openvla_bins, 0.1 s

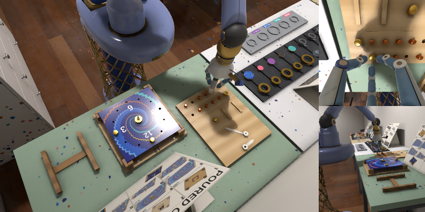R 217 -82 821, 0 51 86, -100 5 -3, 25, tips 0 -20 147, 18 10 146, -18 10 147. Base. Camera 715, 1 -50 -86

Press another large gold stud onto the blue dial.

128 128 128 128 128 128 44 128 128 128 128 128 128 128 128 128 128 128 128
